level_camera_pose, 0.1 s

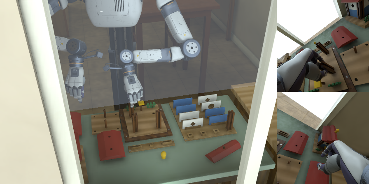R -287 865 1203, 0 100 0, -7 0 -100, 11, tips 15 28 125, 15 65 125, 6 43 74, -10 40 66, -21 39 59. L -74 973 1290, 0 100 -5, -31 4 95, 6, tips 14 -33 124, 18 -65 124, 6 -43 73, -10 -40 66, -21 -39 60. Base. Camera 1066, -2 57 82, 100 4 0
R428716551500600500493500400011t500500500i500500500m500500500r500500500l500500500 L482743573500600495469504595006t500500500i500500500m500500500r500500500l500500500 B500500500

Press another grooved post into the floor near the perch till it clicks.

Rl500500499 L482744573500600496469504595007t500502500i500498500m500500502
